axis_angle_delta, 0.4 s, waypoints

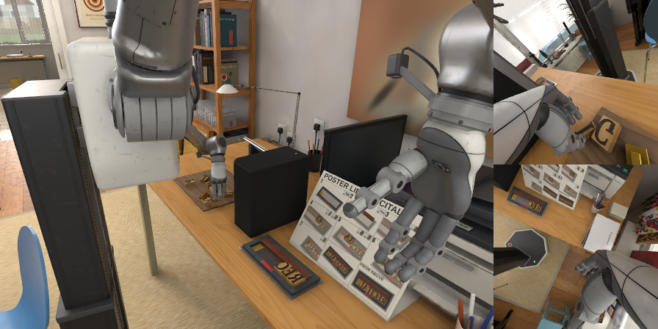R 279 -502 527, -79 1 -61, 61 0 -79, 104, tips 9 -10 133, 25 112 135, 7 113 135, -11 113 131. L 362 470 57, 0 0 -100, 21 98 0, 27, tips 15 -29 134, 26 -72 135, 7 -72 135, -11 -44 72. Base. Camera 30 -735 750, 34 85 -40, 93 -37 0

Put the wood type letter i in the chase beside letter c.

right position: -0.1 0.0 0.0; rotation: 0.97 0.25 -0.05 0.1; thumb: 0.0 0.0 0.0; index: 0.0 0.0 0.0; middle: 0.0 0.0 0.0; ring: 0.0 0.0 0.0
left position: -0.1 0.1 -0.1; rotation: 0.68 0.52 -0.52 0.5; gripper: 2.7; thumb: 0.0 0.0 0.0; middle: 0.0 0.0 0.0; ring: 0.0 0.0 0.0
